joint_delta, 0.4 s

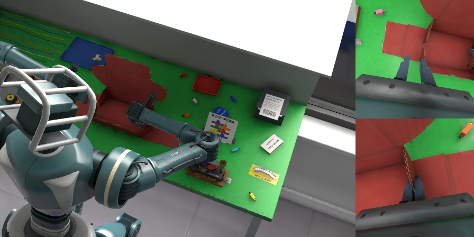R joints 77 39 -95 118 -135 79 -96, 463 -114 18, 49 1 -87, 2 -100 0, 2. L joints 112 41 -108 136 -106 78 -83, 379 127 126, 41 1 -91, 0 -100 -1, 25. Torso joints 325. Base. Camera -507 -585 1511, 55 20 -81, 38 -93 3

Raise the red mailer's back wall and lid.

R492502492494490489498498 L446407471464403489586484 B500500500
